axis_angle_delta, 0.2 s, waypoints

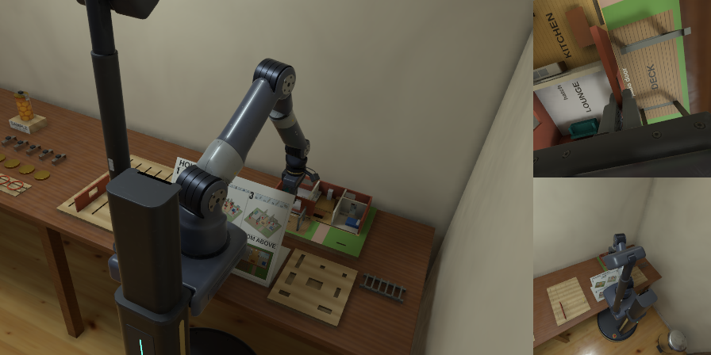R 505 -114 70, 1 -4 -100, -100 -1 -1, 5. Base. Camera -732 -497 1062, 76 30 -57, 42 -90 8

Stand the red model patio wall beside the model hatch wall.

position: 0.1 -0.1 -0.4; rotation: -0.67 0.74 0.00 0.7; gripper: 0.0
base: 0.0 0.0 0.0
